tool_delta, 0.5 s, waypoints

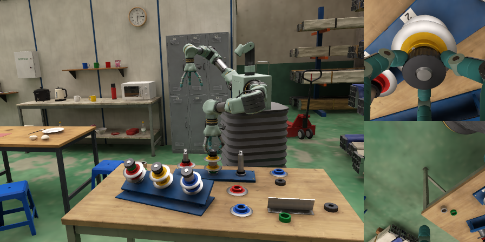R 56 185 2049, 0 100 0, 8 0 -100, 142, tips 0 -82 147, 71 41 147, -71 41 147. L 145 499 1475, 0 100 0, 94 0 -35, 44, tips 0 29 146, 26 -15 146, -26 -15 146. Base. Camera 647, -1 21 98, 100 5 0

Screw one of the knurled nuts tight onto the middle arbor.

R501500500500500500500 L501500500500499451502t500502500i502499500m498499500 B500500500
